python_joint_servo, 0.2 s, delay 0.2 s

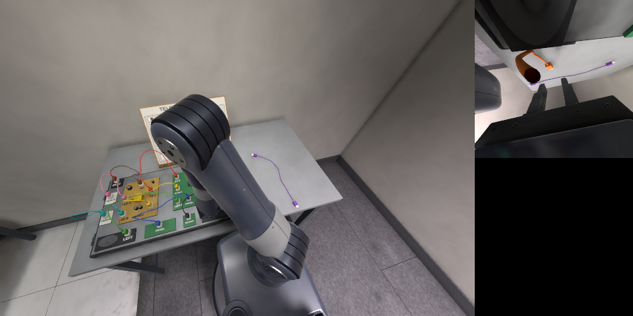R joints -44 41 128 -57 57 -11, 292 7 77, 24 -75 -61, 95 30 0, 32. Torso joints 502. Base. Head -15 51. Camera 14 135 722, 61 -16 -78, -26 -97 0
arm.servo_j([-0.774, 0.723, 2.237, -0.990, 1.002, -0.195])
arm.gripper.move(0.032)
torso.move(0.502)
base.move(0.000, 0.000, 0.000)
head.move(-0.262, 0.889)

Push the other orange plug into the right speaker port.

arm.servo_j([-0.644, 0.788, 2.324, -1.284, 0.841, -0.044])
head.move(-0.261, 0.888)
